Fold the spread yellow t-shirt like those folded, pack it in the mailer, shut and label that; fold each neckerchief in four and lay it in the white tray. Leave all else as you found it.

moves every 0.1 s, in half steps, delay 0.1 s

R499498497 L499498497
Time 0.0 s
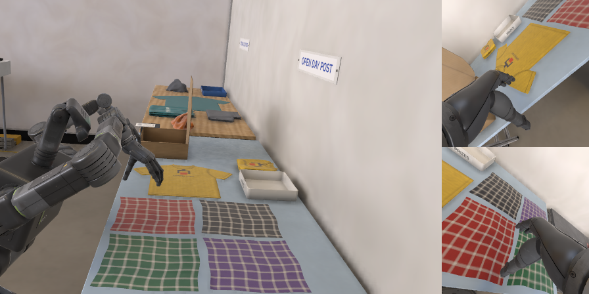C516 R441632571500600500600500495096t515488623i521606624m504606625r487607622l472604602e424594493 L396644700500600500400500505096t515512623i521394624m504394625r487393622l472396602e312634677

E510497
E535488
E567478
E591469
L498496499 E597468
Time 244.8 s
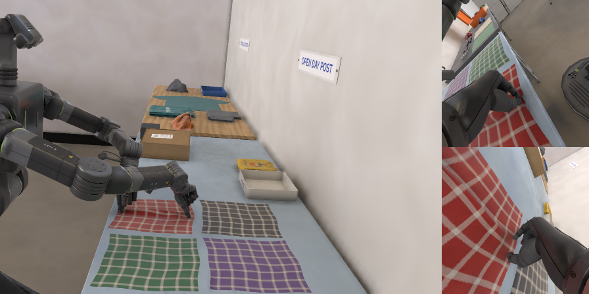C516 R481669591537593507490497599019t513522624i515569625m506543574r490540566l479539560e416611509 L421669585500600500490500599000t515461625i517448626m506455563r490457556l478459551e382621676

Ri500495500
Rt503504500i500494500
Rt503505500i500494500
Rt503505500i501493499
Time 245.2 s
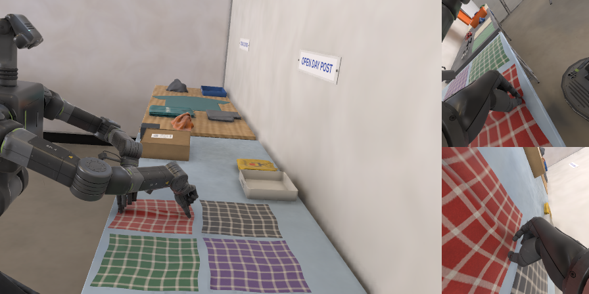C516 R481669591537592507490496599015t512524624i515565626m506543574r490540566l479539560e416612509 L421669585500600500490500599000t515461625i517448626m506455563r490457556l478459551e382620676

Rt503506500i501492499
Rt503506500
Rt503506500i501495500
Rt503506500i501495500
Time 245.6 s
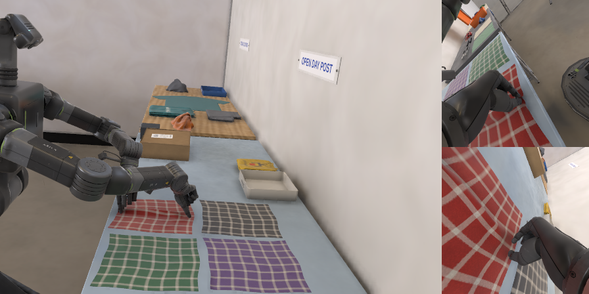C516 R481669591537592507490496599008t512527625i516558626m506543574r490540566l479539560e416612509 L421669585500600500490500599000t515461625i517448626m506455563r490457556l478459551e382620676

R498512496t503506500i501494500
Rt502506500i501493499
Rt502506500i501492498
Rt502507500i501493498
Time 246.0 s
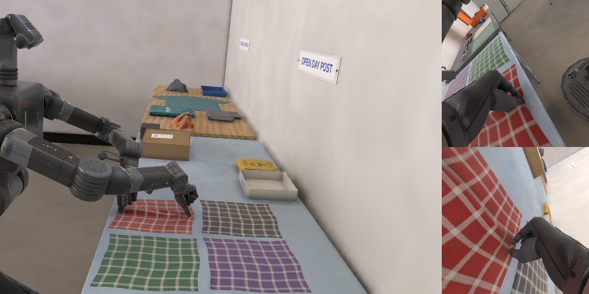C516 R481669592537592508490496599001t513533625i516554626m506543574r490540566l479539560e416612509 L421669585500600500490500599000t515461625i517448626m506455563r490457556l478459551e382621676

Rt503507500i500499500
Rt503507500
Rt504508498i501496499
Rt504512496i501491497m500500498r500500498l500500498
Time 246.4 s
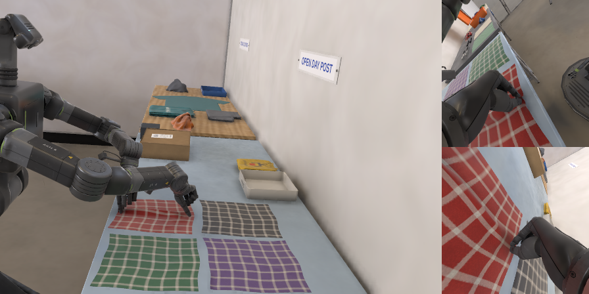C516 R481669591537592507490496599000t512539625i517550625m506543574r490540566l479539560e416612509 L421669585500600500490500599000t515461625i517448626m506455563r490457556l478459551e382620676

Rt505518493i503484494m500500497r500500497
Rt505520492i503482492m500500497l500500497
Rt504515494i502487494m500500497r500500497
Rt505511496i502490496m500500497l500500498
Rt505520491i503481491r499501498
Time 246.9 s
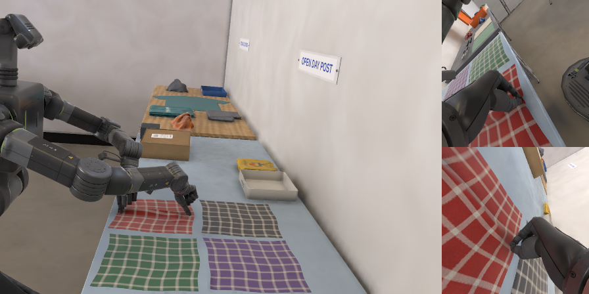C516 R481669592537592508490495599000t511541624i517548625m506544570r491540562l479540556e416612509 L421669585500600500490500599000t515461625i517448626m506455563r490457556l478459551e382620676

Rt508535482i507468481m500500497r499501498l500501498
Rt508534482m500500497r500500497l501501498
Rt506513496i502488495m500500497r500501497l500501498
R498506496500500500500t506498501i499505502m500501500r500501500
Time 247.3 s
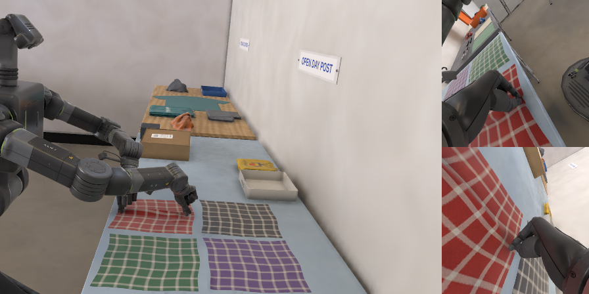C516 R481670592537593508490496599000t509553619i519536619m506544566r490541559l479541554e416612509 L421669585500600500490500599000t515461625i517448626m506455563r490457556l478459551e382621676

Ri500505502m500500497r500501498l500501498
Rt506496502i499509504r500501498
Rt506501500i500504502m500500497r500501497l500501498
R498502496500500502500t505498501i500508503 L498506500
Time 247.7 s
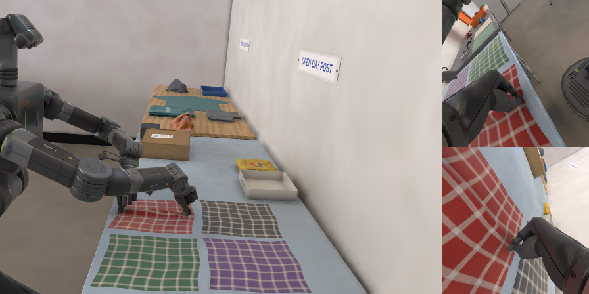C516 R481670591537592508490495599000t509549621i519537620m506544564r490542557l478542552e416612509 L421669585500600500490500599000t515461625i517448626m506455563r490457556l478459551e382620676

R498490498497500510500t505491502i500514505m500500502r500499502l501499501 L498500500
R496476498496500516500t504479504i500526507m500499507r500499504l501498505 L498494500
R498470500496500520500t503472504i500530506m500499509r500498508
R496476500496500522500i499526503m500500506l500499503
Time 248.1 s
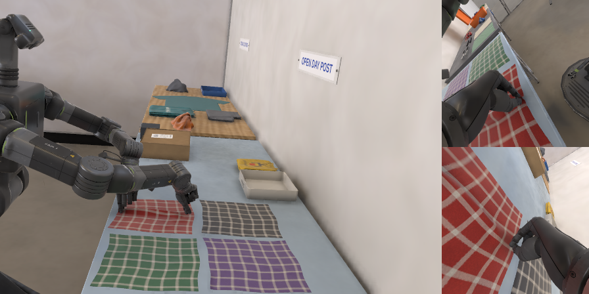C516 R480668591530595506490497599000t511538623i519554625m506543568r490541559l479540554e417611510 L421669585500600500490500599000t515461625i517448626m506455563r490457556l478459551e382620676

R496486500t502489501i499513500m500500505r500500504l500500502
R496494498499500506500i498505500r500500502l500500502
R498498498i498501500r500500502
Rt501500500l500500502
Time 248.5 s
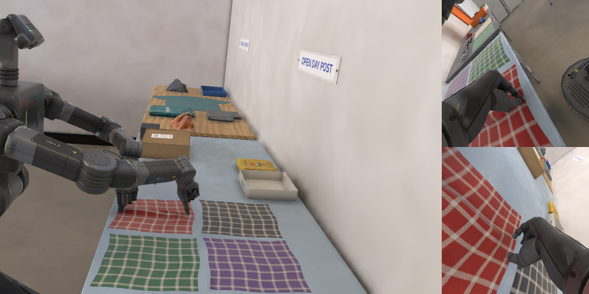C516 R480666591522597505490497600022t513521624i518572626m506543574r490540565l479540557e418608514 L421668585500600500490500599000t515461625i517448626m506455563r490457556l478459551e382620676

Ri499500500
R498496500 L498496500
Ri499500500l500499501e504500498 Le506500503
Rt501501500i498499499e507504493 Le510506503
R498496498e511512487 Le512516505
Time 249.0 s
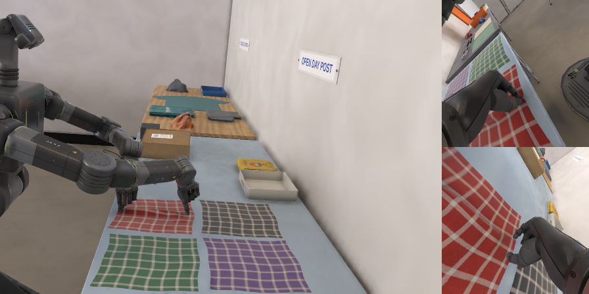C516 R480665591522597505490497600022t514521624i516572626m506543574r490540566l478540559e418608514 L421668585500600500490500599000t515461625i517448626m506455563r490457556l478459551e382620676

Re512518485 Le514522505
Re514522483 Le516526506
Re516524483 Le518528506
Re518524484 Le520530506
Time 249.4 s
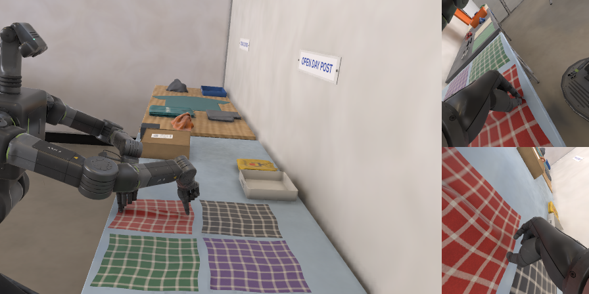C516 R480665591522597505490497600020t515522624i515571625m506543574r490540566l478539560e420611511 L421668585500600500490500599000t515461625i517448626m506455563r490457556l478459551e384624677

Re518524484 Le520530504
R498498498e516524485 Le520528504
R498498500e515522489 Le518526504
R498500498e513520491 L498498500e516522502
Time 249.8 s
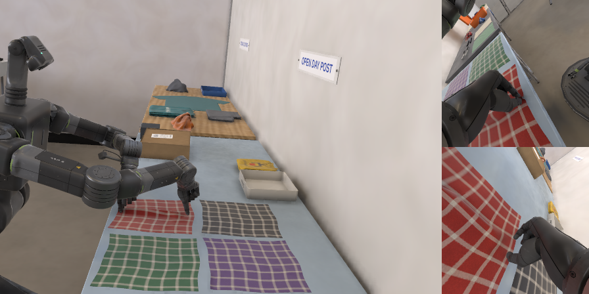C516 R480665591522597505490497600020t515522624i515571625m506543574r490540566l478539560e423616507 L421668585500600500490500599000t515461625i517448626m506455563r490457556l478459551e388630679

Re511516495 L500500500e512518501
R498500500 Le508510501
R498498500
hold
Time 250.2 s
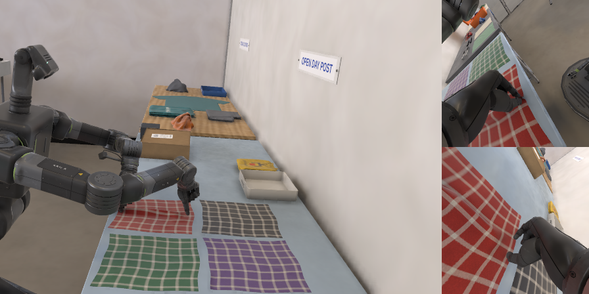C516 R480665591522597505490497600020t515522624i515571625m506543574r490540566l478539560e425619505 L421668585500600500490500599000t515461625i517448626m506455563r490457556l478459551e391633679

hold
hold
hold
R502502500499498508500
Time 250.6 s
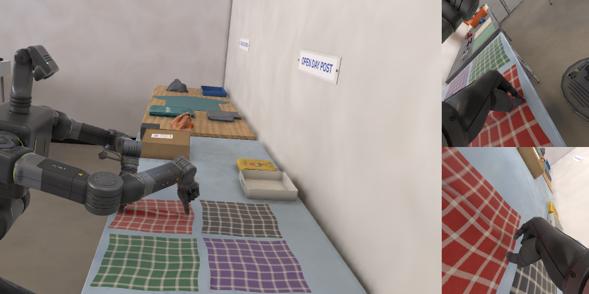C516 R480665591522597505490497600020t515522624i515571625m506543574r490540566l478539560e425619505 L421668585500600500490500599000t515461625i517448626m506455563r490457556l478459551e391633679

R504504500498498516500
R508506501498500524500
R510506501495500528500
R510504501496500524500
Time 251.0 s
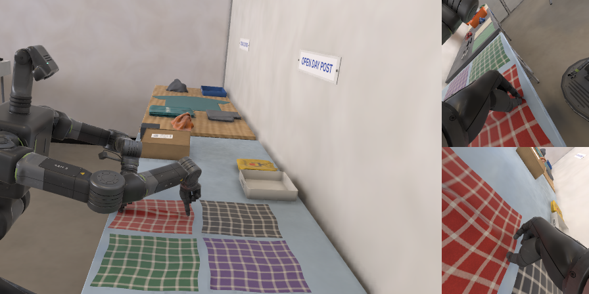C516 R481666591513599504490497599020t515522624i515571625m506543574r490540566l478539560e426620510 L421668585500600500490500599000t515461625i517448626m506455563r490457556l478459551e391633679

R506504501498498518500
R500512500499500510500
R498520498500500504500
R498518498
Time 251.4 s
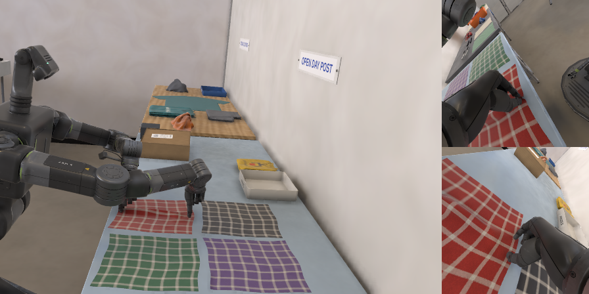C516 R482668591500600502490498599020t515522624i515571625m506543574r490540566l478539560e426619520 L421668585500600500490500599000t515461625i517448626m506455563r490457556l478459551e391633679

hold
Rt500499500
hold
hold
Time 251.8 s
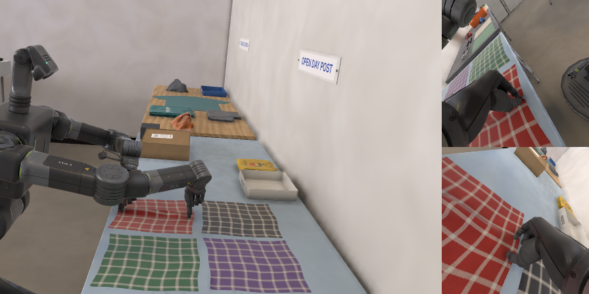C516 R482669591499600502490498599020t515522624i515571625m506543574r490540566l478539560e426619521 L421668585500600500490500599000t515461625i517448626m506455563r490457556l478459551e391633679

hold
Rt499503500i500495500
hold
Ri500495500
Rt500503501i500495500
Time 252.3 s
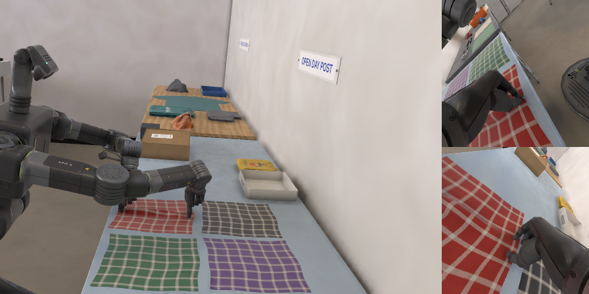C516 R482669591499600501490499599018t515523624i515568625m506543574r490540566l478539560e426619521 L421668585500600500490500599000t515461625i517448626m506455563r490457556l478459551e391633679

Ri500495500
Rt500504500i501495500
Rt500505500i501495500
R496512500t500506500i501495500
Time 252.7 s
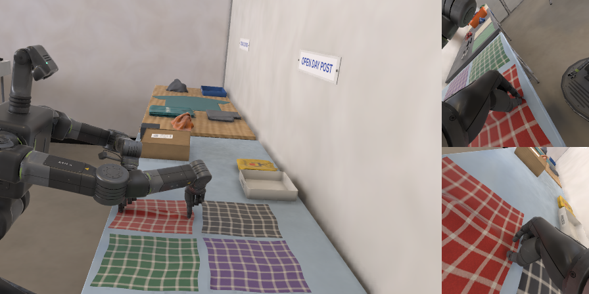C516 R482669591500600501490499599014t515524625i515563626m506543574r490540566l478539560e426619521 L421668585500600500490500599000t515461625i517448626m506455563r490457556l478459551e391633679

Ri500495500
Rt500506500i500495500
Rt500506500i500494500
Rt500506500i501494500
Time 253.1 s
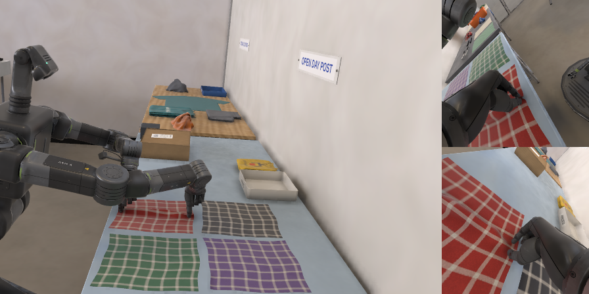C516 R482669591500600501490499599007t515528625i516557626m506543574r490540566l478539560e426619521 L421668585500600500490500599000t515461625i517448626m506455563r490457556l478459551e391633679

Rt500506500i501493499
Rt500506500i501493498
Rt501507500
Rt501507499
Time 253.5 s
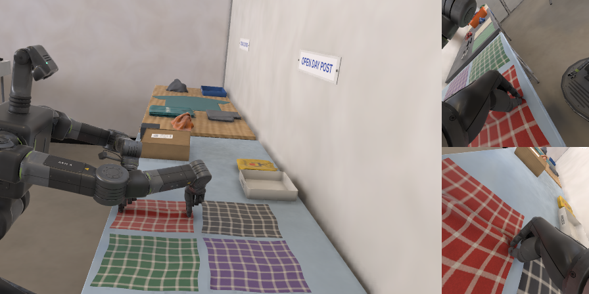C516 R482669591500600501490499599000t514534625i517549625m506543574r490540566l478539560e426619521 L421668585500600500490500599000t515461625i517448626m506455563r490457556l478459551e391633679

Rt501508497i501496498
Rt503521492i504482492m500500497r500500498l501500498
Rt504531485i506471484r500500497
Rt505533483i507468480m500500497r500500497l501501497
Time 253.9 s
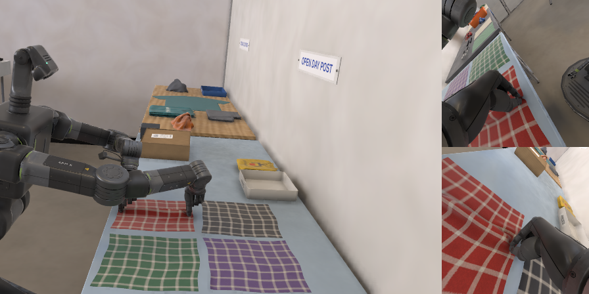C516 R482669591500600501490498599000t514539624i517548625m506543574r490540566l478539559e426619521 L421668585500600500490500599000t515461625i517448626m506455563r490457556l478459551e391633679

Rt506535483i507468480m500500497r500500497
Rt508534483m500500497r500500497l501500498
Rm500500497r500500497l500500498
Rt510523488i504482487m500500497r500500497l500500498
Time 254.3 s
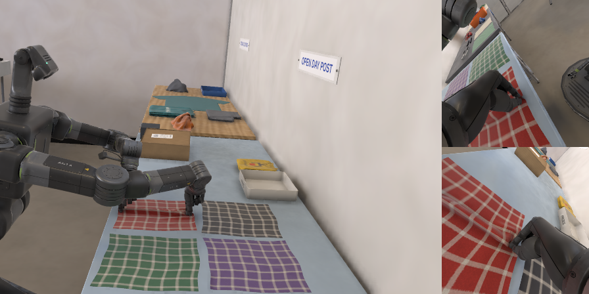C516 R482670591499600501490498599000t509551620i520535619m506543569r490540562l479540556e426620521 L421668585500600500490500599000t515461625i517448626m506455563r490457556l478459551e391633679

Rt510519490m500500497r500500497l500500498
Rl500501498
Rm500500497r499501498l500501498
Rl500501498
R498498500t509518491i503485489m500500498
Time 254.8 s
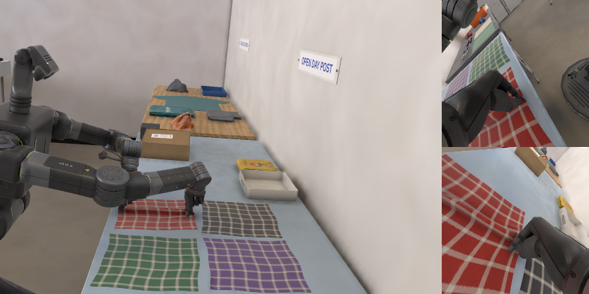C516 R482671591499600502490498599000t509554618i520533618m506545566r490540558l479541552e426620520 L421668585500600500490500599000t515461625i517448626m506455563r490457556l478459551e391633679

R498486502498500500500t508508497i501496497m500499500r500500502l500500501
R495470506496500500500t506487504i497518506m500500502r500501504l500499503
R493456511t504473506i495533507m500498505r500500505l501498507
R491456513t505474505i496530506m500499504
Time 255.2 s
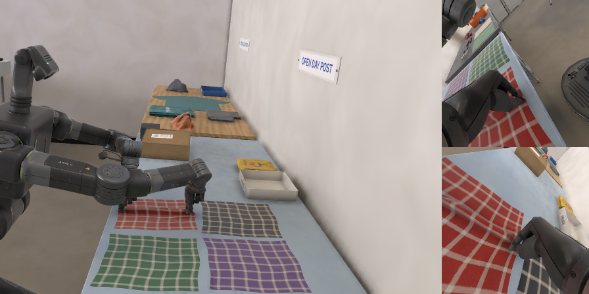C516 R481667592499600500490500599000t509549619i519537619m506545567r490541560l478540554e426619521 L421668585500600500490500599000t515461625i517448626m506455563r490457556l478459551e391633679

R491470509i496529506m500500506r500500502
Rt504491501m500499503r500500502l500500502
R498496500m500500502r500500502
Rm500500501r500500502
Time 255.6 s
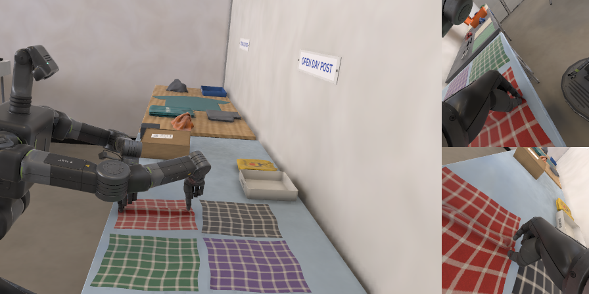C516 R480663594500600500490500599015t514525624i515569625m506543573r490541564l479539559e427616521 L421668585500600500490500599000t515461625i517448626m506455563r490457556l478459551e391633679

Rr500500502
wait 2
Rt500496501i500505501m500500504r500499501
Rt500485502i500516502m499502519r500498512l501499504
Rt500473501i502524501m498522542r498509538l501500525
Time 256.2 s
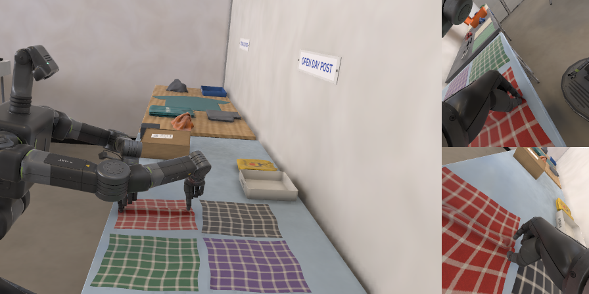C516 R480663594500600500490500599021t515522625i515573626m506543577r490540567l479539560e427616521 L421668585500600500490500599000t515461625i517448626m506455563r490457556l478459551e391633679

Rt500470498i503528498m497555544r496544553l497524545
Rt500478497i505519498m499552528r496561540l491557538
Ri504510498m500534507r499549514l492558516
Rm501517500r502522500l496536498
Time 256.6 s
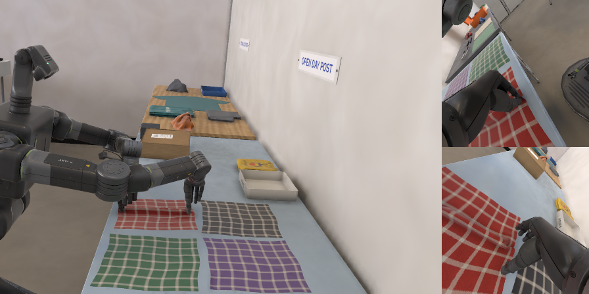C516 R480663594499600500490500599094t515489623i519603625m504595626r486589624l473578609e427616521 L421668585500600500490500599000t515461625i517448626m506455563r490457556l478459551e391633679

Rr501512498l501514495
Rl501507496
Rr500505499
R498498500t500509501i500492501m500496499r500496499l500496502
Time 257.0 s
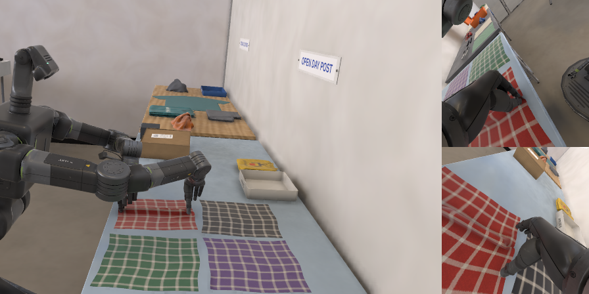C516 R480663594499600500490500599096t515488623i521606624m504606626r487606622l472602604e427616521 L421668585500600500490500599000t515461625i517448626m506455563r490457556l478459551e391633679

R495502506t500515501i500486501m500490499r500490500l500491504
R495504510t500515501i500486501m500488500r500489500l500489505
R495504508t500513500i500488500m500487500r500488500l500488502
Rt500513500i500489500m500487500r500489500l500488501
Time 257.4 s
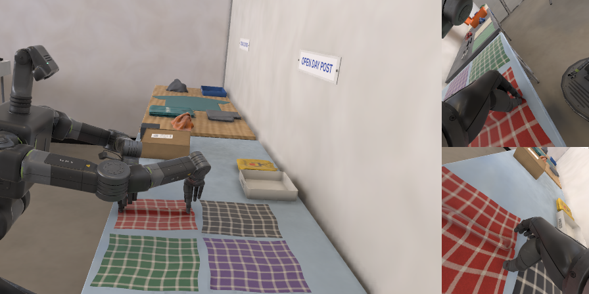C516 R480663595500600500490500599075t515503624i521590626m504595625r487595622l473589609e427616522 L421668585500600500490500599000t515461625i517448626m506455563r490457556l478459551e391633679

Rt500513500i500489500m500488500r500489500l500490500
Rt500510500i500490500m500488500r500488500l500497500
Rt500503500i500495500m500490500r500489500l500498500
Rt500502500i500496500m500495500r500495500
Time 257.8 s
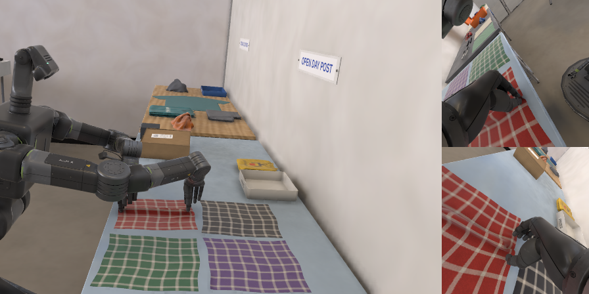C516 R480664595500600500490500599045t515517624i521577626m504579625r487580622l473579610e427617523 L421668585500600500490500599000t515461625i517448626m506455563r490457556l478459551e391633679

Rm499500500r500497500
Rt500499500m499499500l500501500
R498502498t500504500i500494500m500495500r500495500l500497500
R498510496m500495500r500495500
R496512496t500505500m500495500r500495500
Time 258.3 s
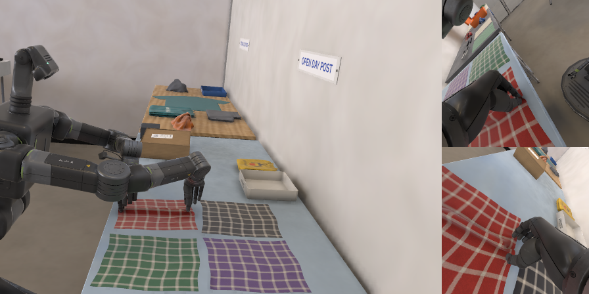C516 R480664595500600500490500599040t515518624i521573626m504574625r487574622l473577610e427617522 L421668585500600500490500599000t515461625i517448626m506455563r490457556l478459551e391633679

R496510498t500504500m500496500l500497500
R498508500i500498500m500499500l500496500
R498508500t501512497i500493498m500498499
R498512500t500501500i501500500m501500500e500500504
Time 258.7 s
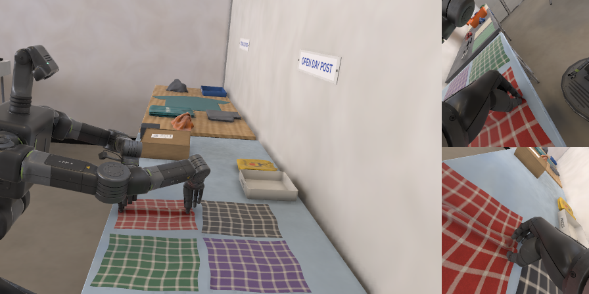C516 R480666595499600500490500599030t515524624i521568626m504569625r487569622l473572610e426618522 L421668585500600500490500599000t515461625i517448626m506455563r490457556l478459551e391633679

R498518498m500499500
R498516498i500504501
Rt500499500
Rt500499500
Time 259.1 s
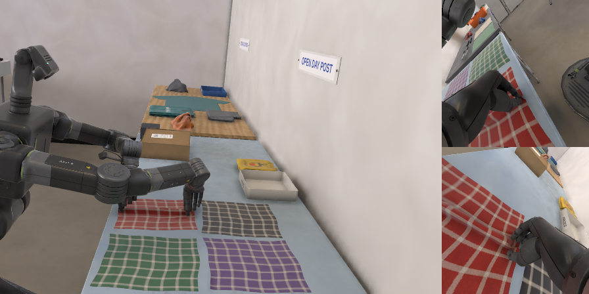C516 R480669595500600500490500599027t515526624i521567625m504568625r487569622l473571610e426619523 L421668585500600500490500599000t515461625i517448626m506455563r490457556l478459551e391633679

R498506498
Ri500502500
Rt500503500i500496500m500497500r500495500l500496500
Rm500496500r500494500
Rt500504500i500496500r500494500l500495500
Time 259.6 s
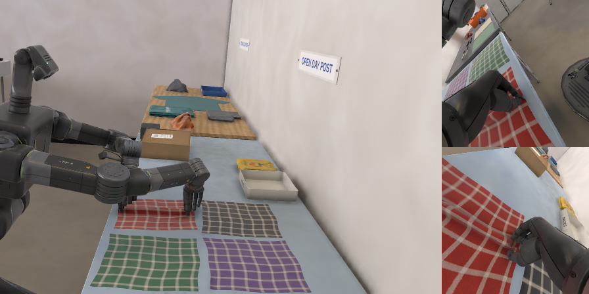C516 R480669595500600500490500599024t515526624i521566625m504566625r487567622l473569610e426619523 L421668585500600500490500599000t515461625i517448626m506455563r490457556l478459551e391633679

Rt500503500i500495500m500496500r500494500l500494500
Rt500503500m500496500r500494500l500494500
Rt500504500i500495500m500496500r500494500l500494500
Ri500495500m500496500r500494500l500494500
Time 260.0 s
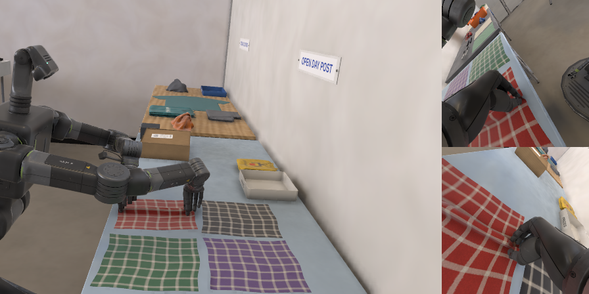C516 R480669595500600500490500599016t515529624i521560625m504561625r487559622l472562610e426619523 L421668585500600500490500599000t515461625i517448626m506455563r490457556l478459551e391633679

Rt500504500i500495500m500496500r500494500l500494500
Rt500504500i500495500m500496500r500494500l500494500
Rt500504500i500495500m500496500r500494499l500494499
Rt500505500i500495500m500496500r500495499l500494499
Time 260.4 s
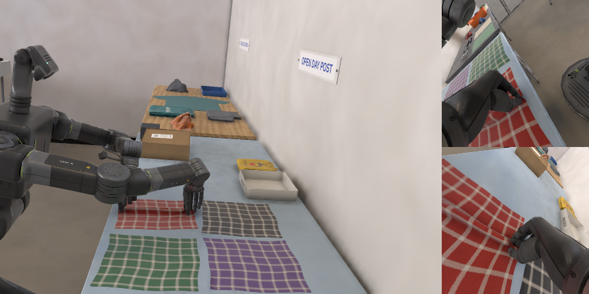C516 R480669595500600500490500599007t515533624i521554626m504556625r487551622l472554610e426619523 L421668585500600500490500599000t515461625i517448626m506455563r490457556l478459551e391633679

Rt500505500i500495499m500496500
Rt500505500i500494498m500496500
Rt500506500i500496499m500495500
Rt500501500m500495500
